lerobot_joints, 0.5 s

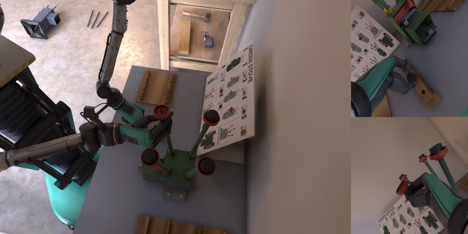R joints 18 0 -59 73 73 23 24, 457 224 343, 29 96 -1, 94 -29 18, 0, tips 16 45 122, 24 50 125, 5 42 119, -10 40 59, -21 40 53. L joints 46 52 -121 101 -16 -57 126, 276 239 48, 0 1 -100, -99 -14 0, 20, tips 16 -30 124, 25 -65 125, 8 -66 124, -10 -43 56, -22 -42 51. Torso joints 448. Base. Camera 633 -29 883, -26 42 -87, 84 55 2
{"right_j1.pos": 18.1, "right_j2.pos": -0.2, "right_j3.pos": -58.8, "right_j4.pos": 73.1, "right_j5.pos": 72.7, "right_j6.pos": 22.9, "right_j7.pos": 24.2, "right_grip.pos": 0, "right_thumb_x.pos": 15.6, "right_thumb_y.pos": 45.4, "right_thumb_z.pos": 121.7, "right_index_x.pos": 23.7, "right_index_y.pos": 50.1, "right_index_z.pos": 125.3, "right_middle_x.pos": 4.9, "right_middle_y.pos": 42.3, "right_middle_z.pos": 118.8, "right_ring_x.pos": -9.5, "right_ring_y.pos": 40.4, "right_ring_z.pos": 58.8, "right_little_x.pos": -21.3, "right_little_y.pos": 40.2, "right_little_z.pos": 53.2, "left_j1.pos": 45.8, "left_j2.pos": 51.9, "left_j3.pos": -120.7, "left_j4.pos": 100.9, "left_j5.pos": -16.2, "left_j6.pos": -56.7, "left_j7.pos": 125.7, "left_grip.pos": 21, "left_thumb_x.pos": 15.6, "left_thumb_y.pos": -30.1, "left_thumb_z.pos": 123.6, "left_index_x.pos": 25.0, "left_index_y.pos": -64.7, "left_index_z.pos": 124.9, "left_middle_x.pos": 7.6, "left_middle_y.pos": -65.8, "left_middle_z.pos": 124.4, "left_ring_x.pos": -10.0, "left_ring_y.pos": -43.0, "left_ring_z.pos": 55.7, "left_little_x.pos": -21.8, "left_little_y.pos": -41.6, "left_little_z.pos": 50.8, "t1.pos": 448.1, "forward.pos": 0.0, "left.pos": 0.0, "turn_left.pos": 0.0}

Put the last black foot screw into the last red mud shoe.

{"right_j1.pos": 17.3, "right_j2.pos": 1.8, "right_j3.pos": -58.8, "right_j4.pos": 75.2, "right_j5.pos": 72.5, "right_j6.pos": 22.9, "right_j7.pos": 24.5, "right_grip.pos": 0, "right_thumb_x.pos": 20.0, "right_thumb_y.pos": 76.7, "right_thumb_z.pos": 103.6, "right_index_x.pos": 16.8, "right_index_y.pos": 26.3, "right_index_z.pos": 112.5, "right_middle_x.pos": 5.0, "right_middle_y.pos": 35.9, "right_middle_z.pos": 113.8, "right_ring_x.pos": -10.6, "right_ring_y.pos": 41.9, "right_ring_z.pos": 55.8, "right_little_x.pos": -21.4, "right_little_y.pos": 41.8, "right_little_z.pos": 50.7, "left_j1.pos": 55.6, "left_j2.pos": 62.9, "left_j3.pos": -118.1, "left_j4.pos": 117.5, "left_j5.pos": 0.0, "left_j6.pos": -59.2, "left_j7.pos": 120.4, "left_grip.pos": 5, "left_thumb_x.pos": 20.5, "left_thumb_y.pos": -67.2, "left_thumb_z.pos": 105.6, "left_index_x.pos": 21.0, "left_index_y.pos": -44.7, "left_index_z.pos": 116.9, "left_middle_x.pos": 4.9, "left_middle_y.pos": -46.7, "left_middle_z.pos": 115.5, "left_ring_x.pos": -10.1, "left_ring_y.pos": -43.3, "left_ring_z.pos": 55.6, "left_little_x.pos": -21.0, "left_little_y.pos": -40.8, "left_little_z.pos": 51.6, "t1.pos": 449.2, "forward.pos": 0.0, "left.pos": -0.1, "turn_left.pos": 0.0}
